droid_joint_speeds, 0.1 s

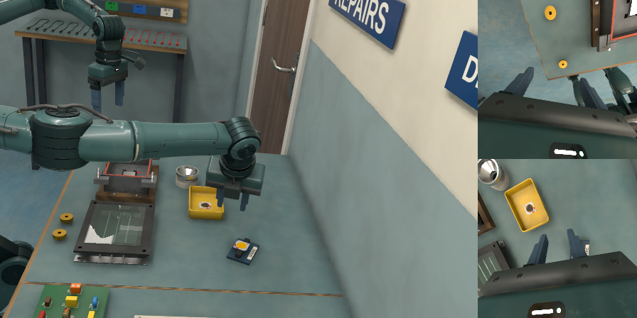R joints 90 31 -96 42 -65 74 -60, 655 -257 81, 15 38 -91, 92 -39 -1, 38. L joints 110 44 -106 111 103 -83 -153, 420 165 127, 0 -1 -100, -62 -79 1, 88. Torso joints 314. Base. Camera 358 -1065 623, 31 84 -45, 95 -28 13

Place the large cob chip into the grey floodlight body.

[-0.13, 0.17, 0.00, -0.16, -0.05, -0.27, 0.28, 0.65, 0.00, 0.01, 0.00, 0.00, 0.00, 0.00, -0.01, 0.20, 0.000, 0.000, 0.000, 0.00]
